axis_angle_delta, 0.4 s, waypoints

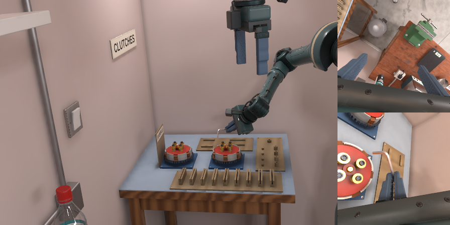R 356 -486 113, 35 -72 -60, 5 -63 77, 4. L 516 213 537, 0 0 -100, 0 100 0, 110. Base. Camera 823 1022 724, -14 -94 -31, -98 18 -9

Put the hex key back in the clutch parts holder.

right position: 1.5 -4.0 -2.7; rotation: 0.63 -0.55 -0.54 44.1; gripper: 0.0
